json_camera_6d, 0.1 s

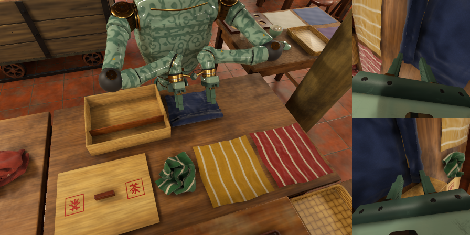R 16 -53 984, 13 94 30, 25 27 -93, 40. L 170 -83 1011, 13 94 32, -25 -28 93, 40. Base. Camera 813, 3 -60 -80
{"right": {"position": [0.016, -0.053, 0.984], "rotation": [0.960, -0.201, 0.197, 0.247, 0.265, -0.932], "gripper": 0.040}, "left": {"position": [0.170, -0.083, 1.011], "rotation": [-0.960, 0.201, -0.194, -0.246, -0.278, 0.929], "gripper": 0.040}, "base": [0.000, 0.000, 0.000]}

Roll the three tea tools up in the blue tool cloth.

{"right": {"position": [0.012, -0.066, 0.992], "rotation": [0.960, -0.204, 0.193, 0.258, 0.365, -0.895], "gripper": 0.040}, "left": {"position": [0.165, -0.096, 1.020], "rotation": [-0.960, 0.205, -0.190, -0.256, -0.379, 0.889], "gripper": 0.040}, "base": [0.000, 0.000, 0.000]}
